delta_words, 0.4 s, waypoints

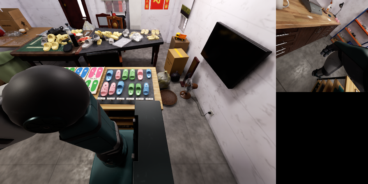R -539 485 -50, 2 100 -1, -96 1 -27, 67, tips 15 6 125, 21 87 126, 4 88 125. Base. Head -90 50. Camera 746, 0 77 64, 100 0 0

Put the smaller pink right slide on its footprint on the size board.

R left 76 down 28 away 124 cw 17 open 1t500500500i500500500m500500500 B500500500
